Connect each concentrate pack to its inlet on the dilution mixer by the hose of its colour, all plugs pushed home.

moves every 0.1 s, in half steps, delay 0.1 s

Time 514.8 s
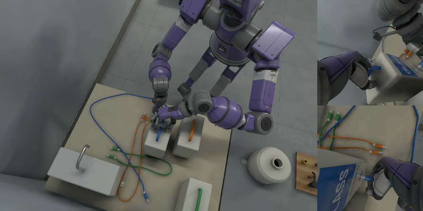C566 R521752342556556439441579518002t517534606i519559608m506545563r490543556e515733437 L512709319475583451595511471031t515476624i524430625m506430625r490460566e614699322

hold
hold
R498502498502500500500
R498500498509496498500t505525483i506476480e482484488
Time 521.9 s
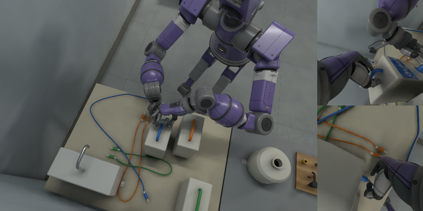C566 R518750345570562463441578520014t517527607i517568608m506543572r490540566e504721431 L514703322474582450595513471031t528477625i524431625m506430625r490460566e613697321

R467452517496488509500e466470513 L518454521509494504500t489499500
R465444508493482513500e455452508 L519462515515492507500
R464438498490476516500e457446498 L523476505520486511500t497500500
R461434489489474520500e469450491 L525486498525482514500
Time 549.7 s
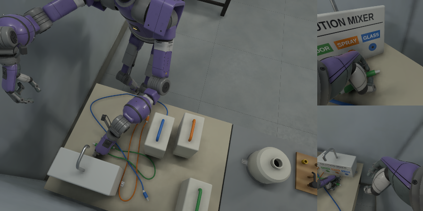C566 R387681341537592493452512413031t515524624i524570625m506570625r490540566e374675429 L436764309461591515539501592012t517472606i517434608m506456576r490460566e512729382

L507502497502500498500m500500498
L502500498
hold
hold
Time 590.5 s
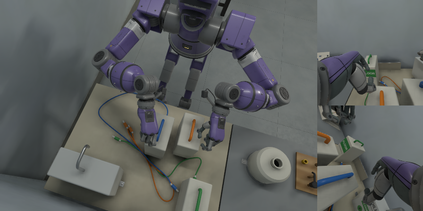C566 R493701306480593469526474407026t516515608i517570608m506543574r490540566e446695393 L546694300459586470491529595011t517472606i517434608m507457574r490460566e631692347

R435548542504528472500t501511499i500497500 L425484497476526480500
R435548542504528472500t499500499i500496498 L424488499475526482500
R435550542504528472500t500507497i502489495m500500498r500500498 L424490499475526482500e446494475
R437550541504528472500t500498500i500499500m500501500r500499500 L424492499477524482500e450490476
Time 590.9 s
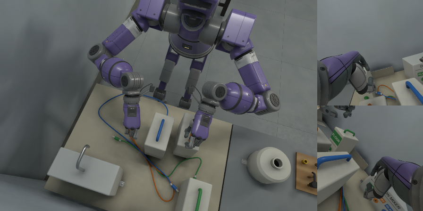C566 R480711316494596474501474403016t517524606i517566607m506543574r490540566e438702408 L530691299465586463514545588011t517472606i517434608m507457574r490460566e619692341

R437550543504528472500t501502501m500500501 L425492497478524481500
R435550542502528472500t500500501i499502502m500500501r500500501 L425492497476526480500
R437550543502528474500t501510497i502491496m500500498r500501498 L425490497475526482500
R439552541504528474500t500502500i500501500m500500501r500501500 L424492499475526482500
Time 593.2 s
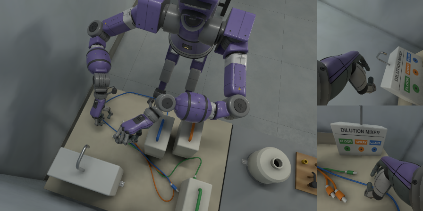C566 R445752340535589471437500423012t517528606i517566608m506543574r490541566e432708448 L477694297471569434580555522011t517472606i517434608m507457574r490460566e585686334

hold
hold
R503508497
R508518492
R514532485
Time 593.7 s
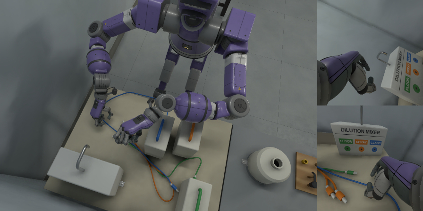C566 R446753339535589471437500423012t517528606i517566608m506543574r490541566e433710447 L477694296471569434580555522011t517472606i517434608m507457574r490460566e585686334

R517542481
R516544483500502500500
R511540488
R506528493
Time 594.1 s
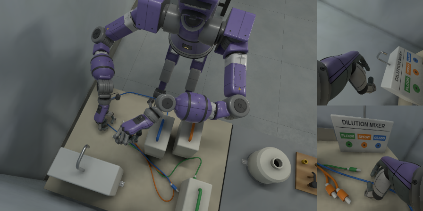C566 R449762335535589471436500423012t517528606i517566608m506543574r490541566e437716443 L477694296471569434580555522011t517472606i517434608m507457574r490460566e585686334

R502518498
hold
hold
Rt500502500i500497500
Rt500505500i500495500
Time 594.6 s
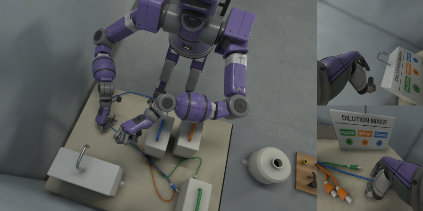C566 R449764335535589471436500423011t517529606i517566608m506543574r490541566e438717443 L477694296471569434580555522011t517472606i517434608m507457574r490460566e585686334

hold
Ri501495500
Ri501495500
Ri501495500
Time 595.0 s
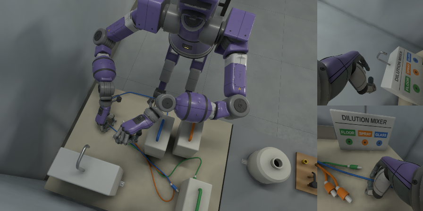C566 R449764335535589471436500423003t518533606i518560608m506543574r490541566e438717443 L477694296471569434580555522011t517472606i517434608m507457574r490460566e585686334

Rt500502500i500495500
Rt500503500i500495500
Ri500495500
Rt500503500i501495500
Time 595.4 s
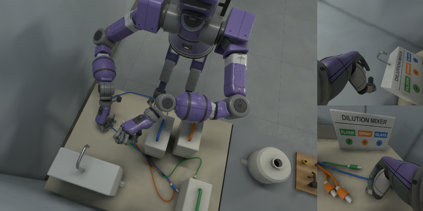C566 R449764335535589471436500423000t518536606i519554608m506543574r490541566e438717443 L477694296471569434580555522011t517472606i517434608m507457574r490460566e585686334

Rt500503500i501496499
Rt500503500i501495499
Rt499504500
R500502498t500501499i500499499
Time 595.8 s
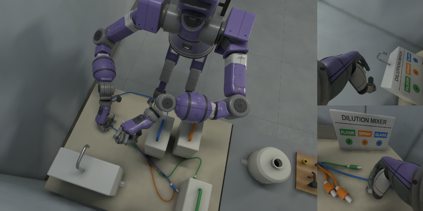C566 R449764335535589471436500423000t518537607i519552609m506543574r490541566e438717443 L477694296471569434580555522011t517472606i517434608m507457574r490460566e585686334

Rt500504498i500496497m500500499r500500499
Rt500507497i501493496m500500497r500500497
Rt500508497i501493496
Rm500500497r500500497
Rm500500497r500500497
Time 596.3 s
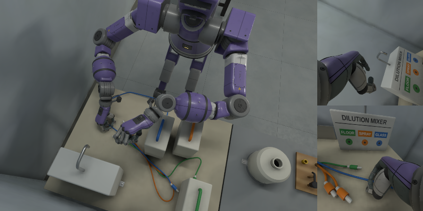C566 R449764335535589471436500423000t518537607i519552608m506543571r490541563e438717443 L477694296471569434580555522011t517472606i517434608m507457574r490460566e585686334

Rm500500497
Rm500500497r500500497
Rm500500497r500501497
R500502500m500500497
R498492500500498500500m500500497r500501497e492488500
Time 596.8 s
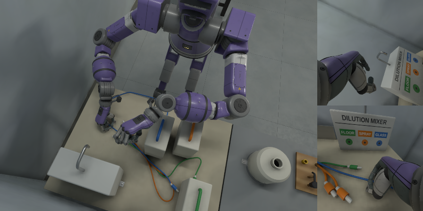C566 R449764335535589471436500423000t518537607i519552608m507544567r490541559e438717443 L477694296471569434580555522011t517472606i517434608m507457574r490460566e585686334

R494480499m500500497r500501498
R490460498t500506497r500501498
R486444497t500504498i501495497m500501498
R478428497i501496497m500501500r500500501
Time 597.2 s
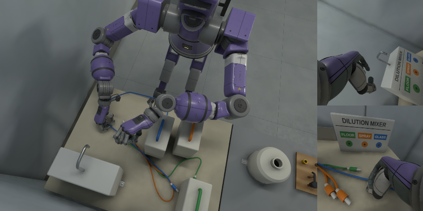C566 R448758335535589471437500423000t518537607i519552609m507544564r490543556e435713443 L477694296471569434580555522011t517472606i517434608m507457574r490460566e585686334

R469420499m500500502r500499502
R457418500r500499503
R446418504m500500502
R433422507
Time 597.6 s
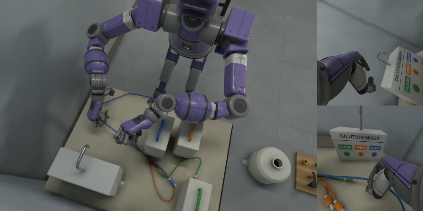C566 R441742335535589471437500423000t518537607i519552609m507544565r490542558e430704443 L477694296470569434580555522011t517472606i517434608m507457574r490460566e585686334

R424426509m500500501
R418426510
R416428509
R418428510
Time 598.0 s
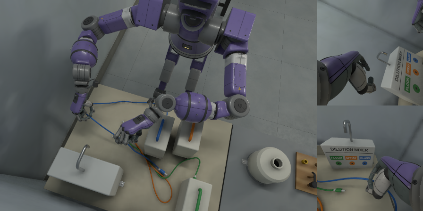C566 R425727337535589471437500423000t518537607i519552609m507544566r490542559e426695444 L477694296470569434580555522011t517472606i517434608m507457574r490460566e585686334

R416428509
R418430510
R416428509
R420430510
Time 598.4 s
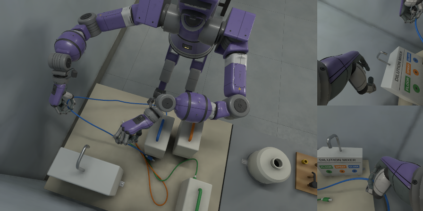C566 R407712339535589471437500423000t518537607i519552608m507544566r490542559e425690441 L477694296471569434580555522011t517472606i517434608m507457574r490460566e585686334

R420430510
R426438508
R439448506
R456462504t500504498
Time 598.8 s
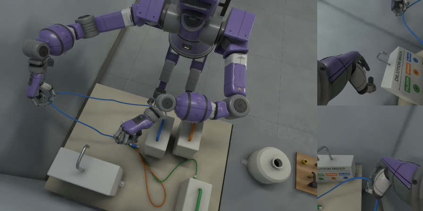C566 R392698341536589471437500422000t518537607i519552608m507544566r490542559e424685432 L477694296471569434580555522011t517472606i517434608m507457574r490460566e585686334

R470474503
R485488501i501495497
Rt501505497m500500499r500500499
Rt500506497i501494497m500501498r500501498
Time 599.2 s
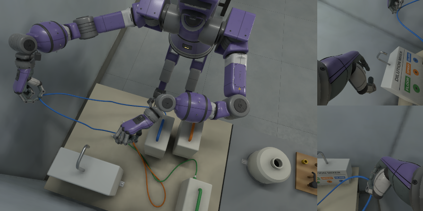C566 R386693342535589471437500423000t518537607i519552608m507544566r490542559e424682429 L477694296471569434580555522011t517472606i517434608m507457574r490460566e585686334

Rt500507496
Ri501493496m500501498r500501498
Rt501508496
hold
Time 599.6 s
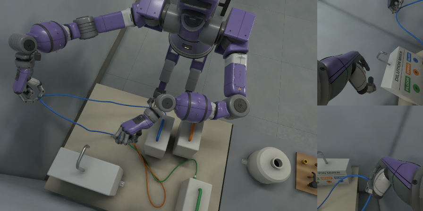C566 R386693341535589471437500423000t518536607i519552608m507545564r490543557e424682429 L477694296471569434580555522011t517472606i517434608m507457574r490460566e585686334

Rm500500499
hold
R500500502500498500500
R500498508
R500494518502498500500
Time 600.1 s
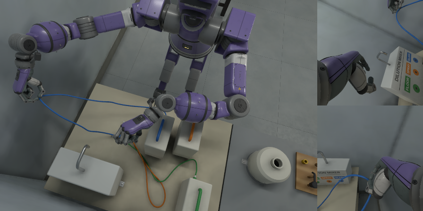C566 R386693342535589472437500422000t518537607i519552608m507545563r490543556e424682430 L477694296471569434580555522011t517472606i517434608m507457574r490460566e585686334

R502488535504498501500
R504480554504496499500e491484547
R505474575506494499500
R506470592510494500500
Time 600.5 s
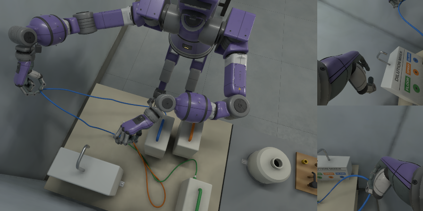C566 R387690353536590475439503421000t518537607i519552608m507545563r490543556e423680439 L477694296470569434580555522011t517472606i517434608m507457574r490460566e585686334

R508474600513492497500
R511480603516488493500
R516494602517486489500
R518508599520484486500
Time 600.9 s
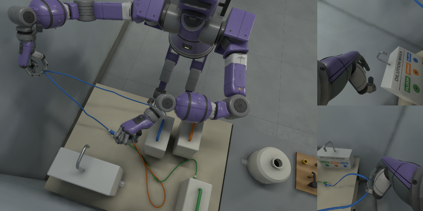C566 R390686374540591487445513417000t518537607i519552608m507545563r490543556e423674453 L477694296470569434580555522011t517472606i517434608m507457574r490460566e585686334

R522520600522482483500
R525528598525480479500
R525534596526480477500
R525536596526480475500
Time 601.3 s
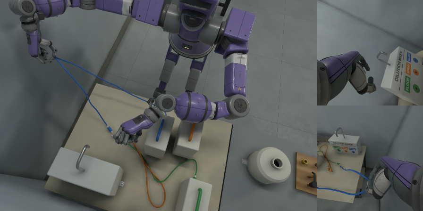C566 R395691395552585508459533415000t518537607i519552608m507545563r490543556e425666465 L477694296470569434580555522011t517472606i517434608m507457574r490460566e585686334

R530538593526480477500
R534540586525480479500e514468530
R541546571521482482500e516472530
R550554550515484487500
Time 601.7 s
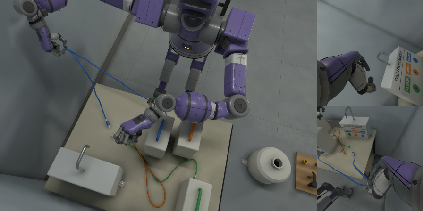C566 R403699413561573529477552418000t518537607i519552608m507545563r490543556e428658472 L477694296470569434580555522011t517472606i517434608m507457574r490460566e585686334

R561562528510484492500
R570566508505486497500
R579572496500488500500
R580574490498490502500
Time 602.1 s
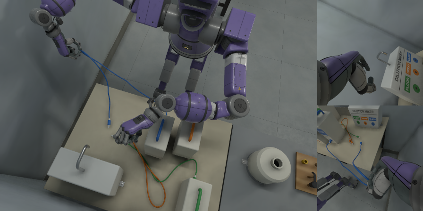C566 R417713416560570539487556418000t518537607i519552608m507545563r490543556e431653477 L477694296471569434580555522011t517472606i517434608m507457574r490460566e585686334

R583574488497490503500
R581574488499488504500
R579572485499488504500
R578570483497490503500
